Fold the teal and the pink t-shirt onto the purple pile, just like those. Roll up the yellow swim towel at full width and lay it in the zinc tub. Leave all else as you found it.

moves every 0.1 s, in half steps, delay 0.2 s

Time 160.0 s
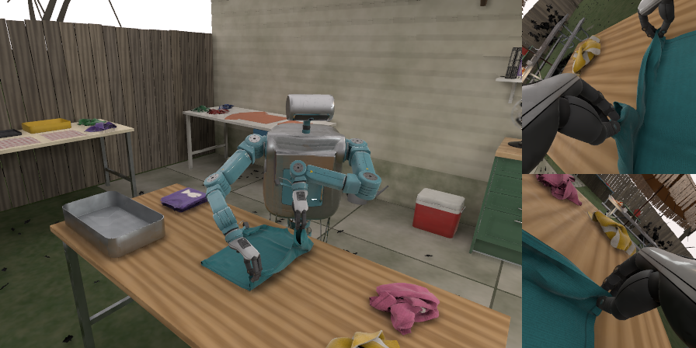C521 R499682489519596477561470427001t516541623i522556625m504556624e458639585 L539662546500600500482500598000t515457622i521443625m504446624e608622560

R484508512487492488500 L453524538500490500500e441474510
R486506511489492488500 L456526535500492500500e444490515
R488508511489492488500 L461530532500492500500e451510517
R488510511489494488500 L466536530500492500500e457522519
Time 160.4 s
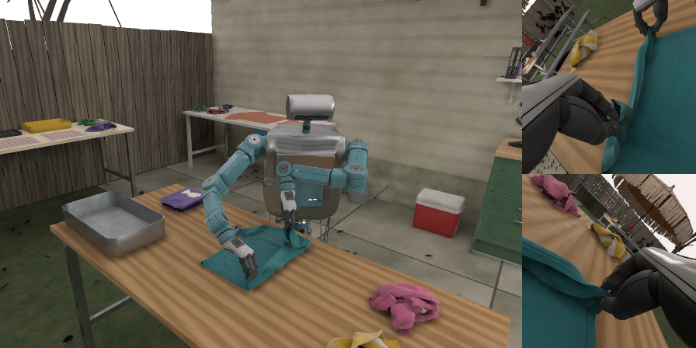C521 R497683491527592471563460433001t516541623i522556625m504556624e456643589 L530667553500600500476500597000t515457622i521443625m504446624e595617562

R489510509490496491500 L470540524500494500500e463528518
R489510507490496491500 L473546521499496502500e469538520
R489512507492496491500 L477552520499496502500
R491514508492496491500 L480552517500496500500
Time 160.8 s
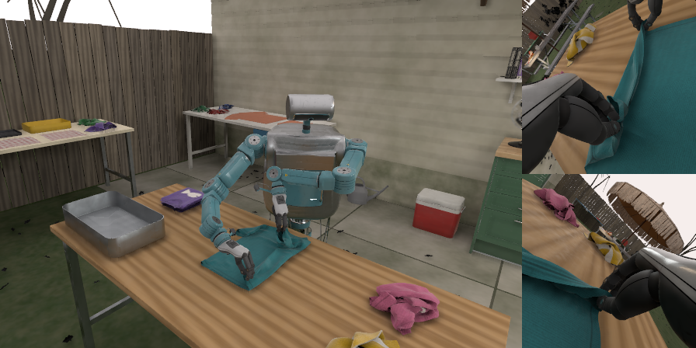C521 R495684493535587465562451439001t516541623i522556625m504556624e456648593 L523675558500600500471500596000t515457622i521443625m504446624e587623566

R494512507493498494500 L486548512e484538518
R495510503495500494500 L489538507e491536516
R498506501 L494526505e497528512
R499504502 L497514503
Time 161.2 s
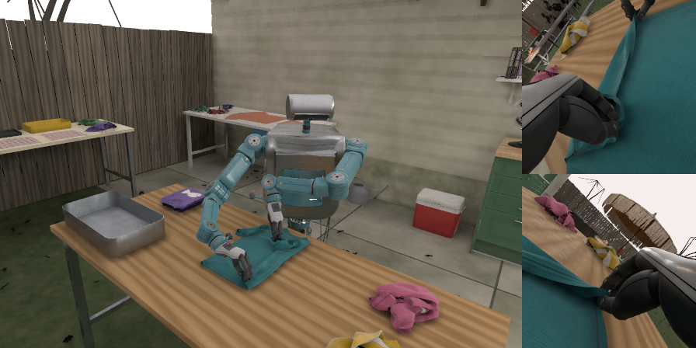C521 R493687494540583462560445442000t516541623i522556625m504556624e457651594 L520685561500600500470500595000t515457622i521443625m504446624e583631570

L499504502500498500500
hold
hold
hold
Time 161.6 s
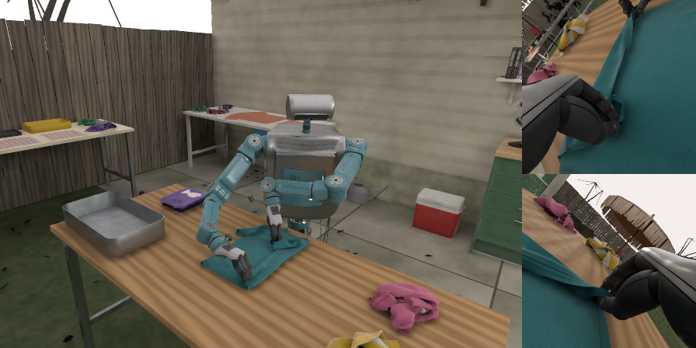C521 R493687494540583461560444442000t516541623i522556625m504556624e457652595 L520687562500600500469500595000t515457622i521443625m504446624e583633571

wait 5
Rt500506498 Lt501495498
R498500501t500502499i499497499m500499500 L500502500t501500500i500503499m501500500
Rt500495501i500502500m500502501 L498502501t501507502i500499500m500496501
R497500503t500493502i500503501m500503501 Lt500509502i500498501m500495501
R497498503t500491502i500506501m500505501 Lt500511502i501495501m500493501
R494498505501500502500t500494500i500504500m500504500 Lt500507501
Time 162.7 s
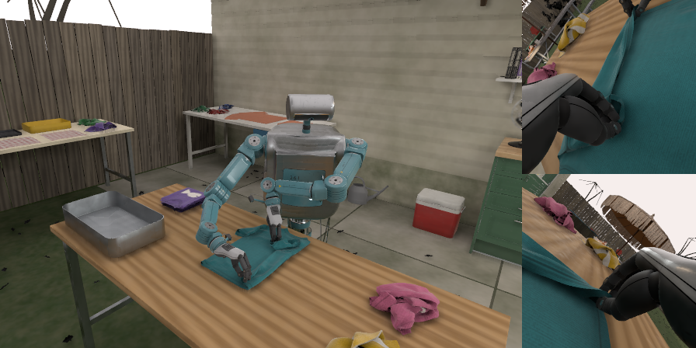C521 R493687495540583461560444442006t515537624i521558625m504558625e457652595 L520687562500600500469500595005t515462624i521442625m504443625e583633571

R493498504t500496500i500504500m500504500 Lt500505500i500496500m500496500
R492498506501500502500
R491496508503500503500t500497500i500503500m500504500 Lt500503500i500497500m500497500
R491494510505500504500 L500498500500502500500
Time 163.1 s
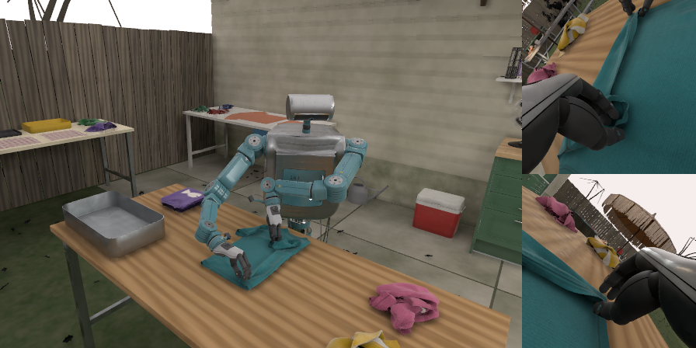C521 R491687496539584462561446442017t515531624i521563625m504563625e455651596 L520687562500600500469500595018t515470624i521437626m504437625e583633571

R485482514508502509500t500496500i500503500m500503500 L501486498500508500500t500504500i500496500m500496500
R478468525514508515500 L502468494500518500500t500503500
R476454532521512521500t500497500i500503500m500502500 L503454490500526500500t500503500i500497500
R479450536525514522500e443432516 L503450488500532500500m500499500
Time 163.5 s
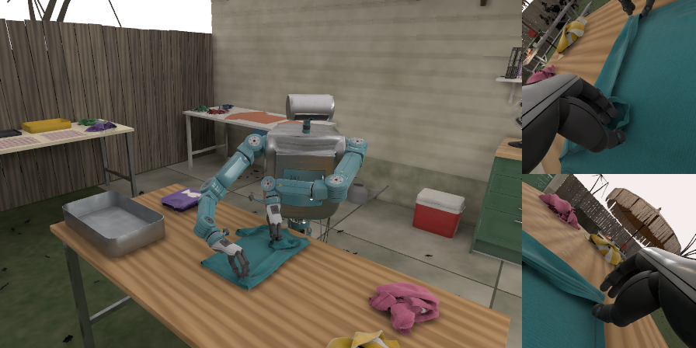C521 R488683499532589467562454437024t515527624i521566625m504566625e449647599 L520684561500600500475500597025t515473624i521434626m504433625e584631570

R486454531523516519500i500502500m500502500e455436510 L505454485500532500500
R494460527521516514500e471450506 L506460481500532500500
R499466525517516511500t500499500i500501500 L507466477500530500500
R501468523517516511500 L508468473500530500500
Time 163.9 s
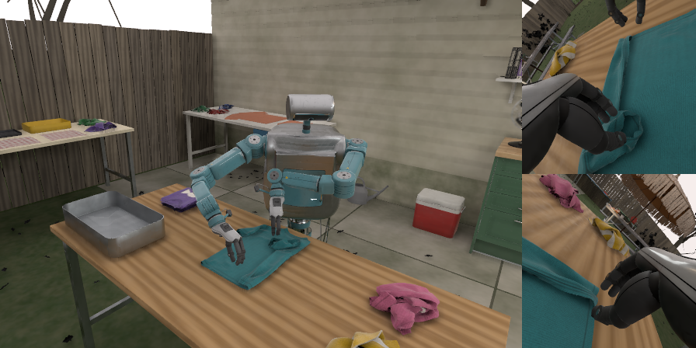C521 R484673507515597480559476423028t515526624i521568625m504568625e439634601 L521673557500600500501500600027t515474624i521432626m504432625e591624565

R507470525517518511500t500499500i500501500m500501500 L512470468502532501500
R509470526516518509500t500499500 L513472462502532501500
R511474526515520506500t500499500 L516474459500532500500
R513476527515520506500 L517476457500532500500e554476487
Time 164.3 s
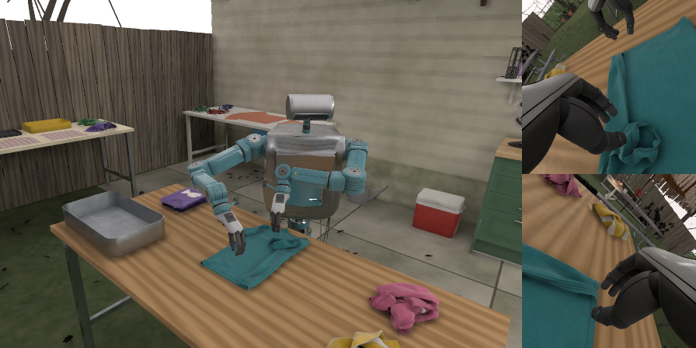C521 R485668512506599489551488415029t515525624i521569625m504569625e437629601 L523668551500600500521500598027t515474624i521432626m504432625e600619561

R515480525513518506500 L517480455499532502500e551478490
R516484524509516505500 L517484457499528502500
R513488519507514504500 L513490462500522500500
R509492513506510502500 L510494474500516500500
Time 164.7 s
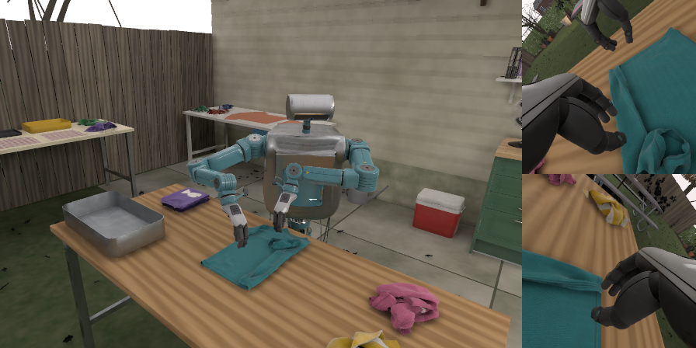C521 R488664518501600498540497408030t515524624i521569625m504569625e437626600 L526663542500600500542500591027t515474624i521432626m504432625e611615559

R507496506502506501500 L505496483500510500500
R503498503
hold
hold
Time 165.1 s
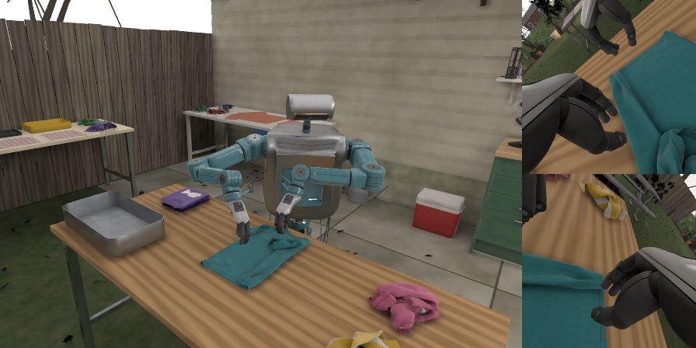C521 R489662520500600499535500406030t515524624i521569625m504569625e437625600 L528662538500600500550500587027t515474624i521432626m504432625e614615558

hold
B500501498
B500503492
B500507485
B500510476
